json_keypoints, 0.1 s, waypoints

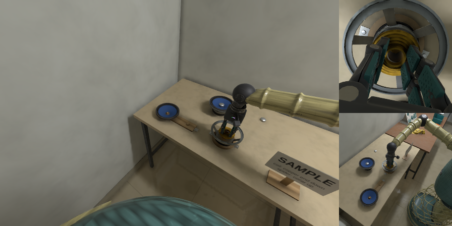R 681 34 87, 0 0 -100, 0 100 0, 32. Base. Camera 120 44 652, 62 39 -68, 53 -85 0
{"arm": {"points": [681.4, 34.8, 207.1, 680.8, 8.5, 87.1, 680.9, 60.2, 87.0]}, "base": [0.0, 0.0, 0.000]}

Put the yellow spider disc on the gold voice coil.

{"arm": {"points": [680.8, 35.3, 196.8, 680.5, 25.0, 76.9, 680.5, 45.0, 76.8]}}
